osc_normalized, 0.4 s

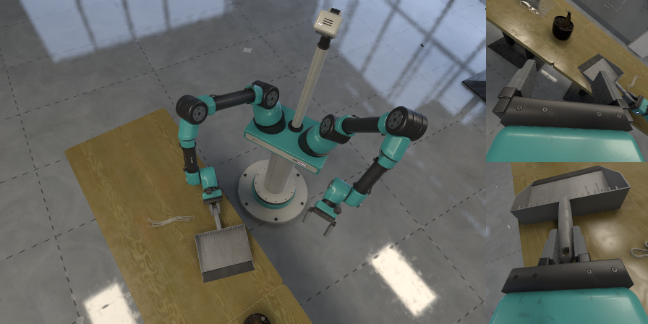R 643 -120 44, 68 67 -29, 70 -72 0, 22. L 557 324 271, 94 -5 -35, 1 -99 16, 94. Camera 1162 210 1583, -47 -20 -86, -49 87 7

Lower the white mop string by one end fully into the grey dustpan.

[0.000, 0.000, 0.000, -0.012, 0.001, 0.001, 0.03, 0.000, 0.000, 0.000, 0.000, 0.000, 0.000, -1.00]
